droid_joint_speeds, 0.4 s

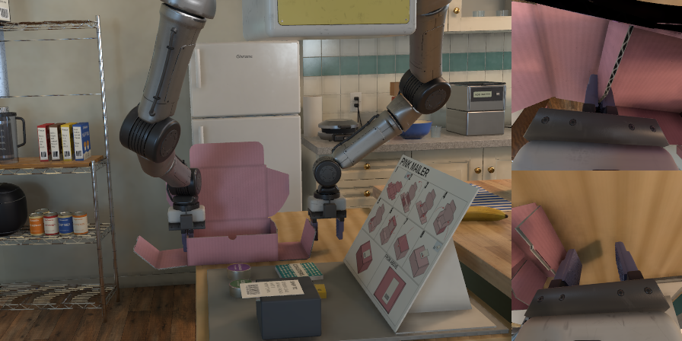R joints 38 26 -100 78 42 -54 84, 349 -140 43, 1 0 -100, -19 -98 0, 56. L joints 15 19 -40 64 27 -66 15, 420 227 32, 0 0 -100, -19 -98 0, 3. Torso joints 687. Base. Camera -1168 486 506, 95 -27 -17, -28 -96 -3

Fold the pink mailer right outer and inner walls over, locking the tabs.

[0.07, -0.09, -0.01, 0.07, 0.02, -0.13, 0.09, 0.40, 0.00, 0.00, 0.00, 0.00, 0.00, 0.00, 0.00, 1.00, 0.000, 0.000, 0.000, 0.000]
